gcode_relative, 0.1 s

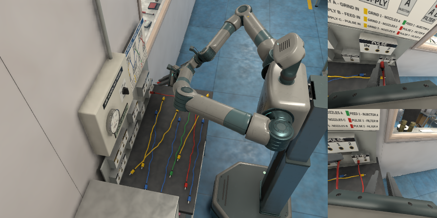R 609 -424 219, 67 -22 -71, -32 -95 0, 29. L 711 -261 220, 70 -22 -68, 6 -93 36, 16. Base. Camera 325 1038 1515, 18 -63 -75, -97 -23 -4

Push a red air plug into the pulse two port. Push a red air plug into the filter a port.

T1 G91 G1 X-2.3 Y-2.5 Z1.5 A0.0 B0.2 C-0.4 S29.5
T2 G91 G1 X9.8 Y-4.3 Z-4.6 A-0.2 B0.0 C0.1 S0.5
